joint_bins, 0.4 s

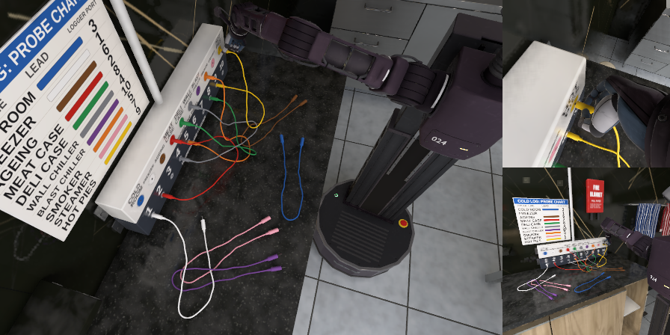R joints 140 63 77 65 -118 -46 58, 6 -764 158, 46 -40 -79, -88 -13 -45, 1, tips 13 29 89, 15 48 92, 6 38 53, -8 36 47, -18 35 43. Torso joints 736. Base. Camera 758 -249 903, -43 -25 -87, -45 89 -3

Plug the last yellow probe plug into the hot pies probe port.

127 129 128 125 128 127 130 0 127 128 127 128 128 128 128 128 128 128 128 128 128 128 128 128 128 128 128
